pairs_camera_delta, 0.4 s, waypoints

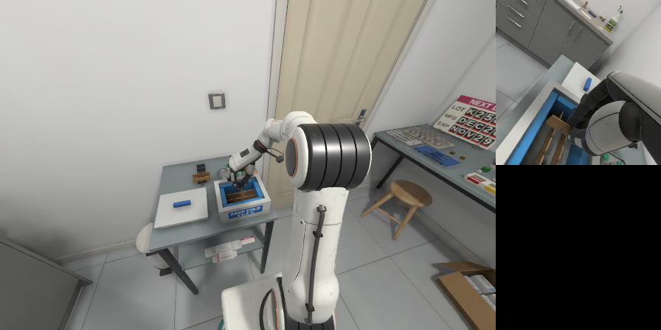R -34 90 769, -7 77 64, -97 11 -23, 0, tips 21 57 177, 33 76 178, 9 76 178, -14 60 80, -31 59 72. Base. Camera 710, 0 -76 -65

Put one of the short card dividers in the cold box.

position x=+0 y=+34 z=+29 thumb thumb_x=+1 thumb_y=+12 thumb_z=-4 index index_x=-2 index_y=-7 index_z=-3 middle middle_x=+0 middle_y=-6 middle_z=-2 ring ring_x=+0 ring_y=+0 ring_z=+0 little little_x=+1 little_y=+0 little_z=+0 | base forward=+0 left=+0 turn_left=+0.0
